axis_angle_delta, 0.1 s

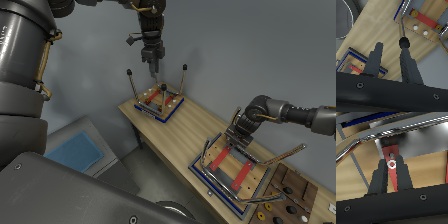R 541 -187 98, 0 0 -100, -47 -88 0, 14. L 601 250 410, 0 -1 -100, 100 -2 0, 29. Base. Camera 123 25 753, 61 21 -76, 32 -95 0

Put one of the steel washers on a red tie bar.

right position: 0.1 -0.1 -1.5; rotation: 0.46 -0.88 0.09 0.2; gripper: 1.2
left position: 0.0 0.0 0.0
base: 0.0 0.0 0.0
